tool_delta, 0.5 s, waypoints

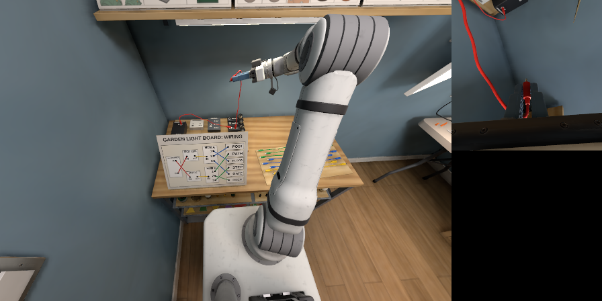R 43 336 636, -93 33 15, -23 -23 -94, 11. Base. Camera 772, 0 80 59, 100 0 0

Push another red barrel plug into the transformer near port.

R537490525501501500490 B500500500
